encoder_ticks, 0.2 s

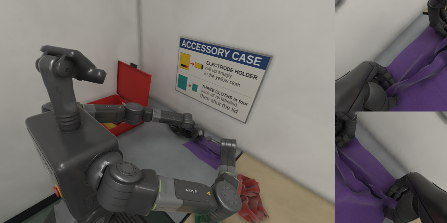R joints 63 42 -64 69 57 -50 19, 641 -306 815, 1 0 -100, 99 14 1, 21, tips 15 30 124, 21 65 126, 4 66 126, -13 66 122, -28 69 109. L joints 79 -16 -93 26 59 -47 41, 653 -115 815, 0 0 -100, -97 24 0, 22, tips 15 -30 124, 21 -66 125, 4 -68 125, -12 -64 121, -28 -66 110. Torso joints 275. Base. Camera -92 -469 1559, 64 54 -55, 67 -74 5
2770,2531,1316,2834,2693,1476,2264,21,15,30,124,21,65,126,4,66,126,-13,66,122,-28,69,109,2943,1867,991,2345,2722,1515,2510,22,15,-30,124,21,-66,125,4,-68,125,-12,-64,121,-28,-66,110,275,0,0,2048

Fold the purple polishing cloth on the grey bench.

2766,2531,1314,2832,2692,1478,2264,26,15,26,125,21,63,126,4,65,126,-13,63,122,-28,66,109,2940,1865,990,2339,2722,1518,2508,1,16,-47,119,20,-58,123,4,-64,124,-12,-64,121,-28,-66,110,274,0,0,2048
